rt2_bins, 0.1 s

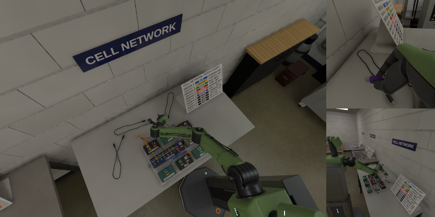R 337 -682 974, 13 -57 -81, -96 -28 4, 1, tips 15 34 124, 17 55 126, 6 45 63, -10 43 56. Base. Camera 446 -237 2116, -12 -41 -91, -97 23 2

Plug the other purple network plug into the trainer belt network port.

0 128 128 136 128 128 128 254 128 128 128 128 128 128 128 128 128 128 128 128 128 128 128
